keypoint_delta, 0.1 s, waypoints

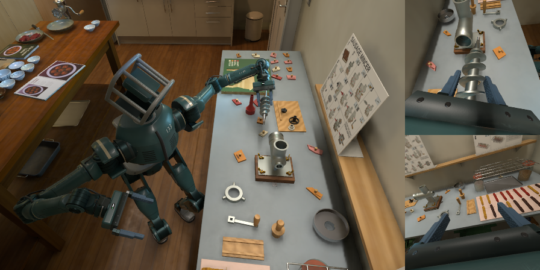R -224 778 375, 91 40 -10, -11 0 -99, 110. L 293 908 1072, 4 71 -70, -93 29 23, 52. Base. Camera 1118, -4 73 69, 100 5 0

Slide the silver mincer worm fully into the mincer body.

R500501499500499501500500501 L556557502480472481469504496 B500500500
